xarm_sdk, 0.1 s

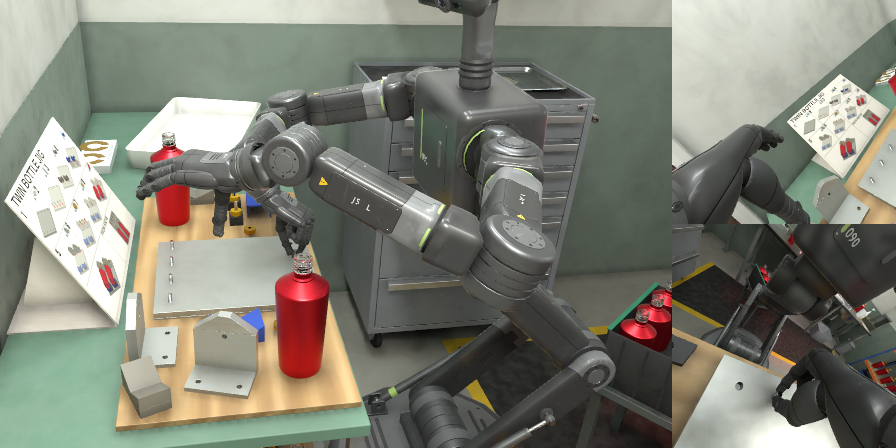R 355 -37 46, 1 9 -100, -97 26 2, 0, tips 16 36 124, 17 55 126, 6 45 63, -10 43 56, -22 42 51. L 569 271 308, 37 -28 -89, -80 40 -46, 96, tips 15 12 123, 21 -106 124, 4 -106 125, -13 -107 122, -28 -104 102. Base. Camera 545 1196 762, -19 -87 -46, -98 19 5
right.set_servo_cartesian([355.4, -36.8, 46.3, 178.9, 5.0, -105.1])
right.set_gripper_position(0)
right.move_thumb(15.9, 35.6, 123.9)
right.move_index(16.9, 54.7, 126.0)
right.move_middle(6.4, 44.5, 62.7)
right.move_ring(-10.2, 43.4, 55.7)
right.move_little(-21.8, 41.9, 50.9)
left.set_servo_cartesian([569.2, 271.1, 308.0, -152.8, -4.7, -118.9])
left.set_gripper_position(850)
left.move_thumb(15.0, 12.0, 123.1)
left.move_index(21.1, -105.7, 124.2)
left.move_middle(4.0, -106.2, 125.3)
left.move_ring(-12.6, -106.9, 121.5)
left.move_little(-28.2, -104.4, 102.2)
base.move(0.0, 0.0, 0.0)

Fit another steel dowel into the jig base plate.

right.set_servo_cartesian([355.1, -36.8, 46.2, 178.9, 5.1, -105.1])
right.move_thumb(15.9, 36.6, 123.9)
right.move_index(16.9, 54.7, 126.9)
right.move_middle(6.4, 44.5, 62.6)
right.move_ring(-10.3, 43.7, 55.5)
right.move_little(-21.1, 41.0, 51.6)
left.set_servo_cartesian([569.1, 271.1, 308.0, -152.8, -4.6, -118.9])
